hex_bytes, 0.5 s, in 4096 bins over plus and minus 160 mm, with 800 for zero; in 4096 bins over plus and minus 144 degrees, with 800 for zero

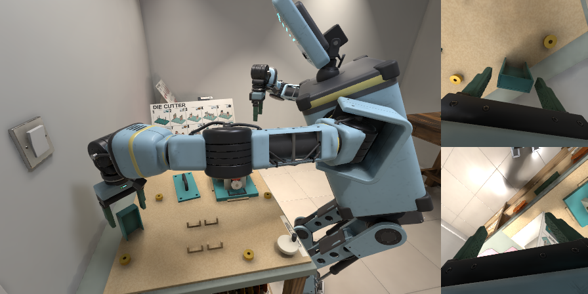R 182 317 1021, 0 100 0, -36 0 -93, 110. L -283 427 458, 0 100 0, -65 0 -76, 82. Base. Camera 1359, -1 43 90, 100 3 0

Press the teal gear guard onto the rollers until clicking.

8008008008008008000008008008008008008009B6800800800
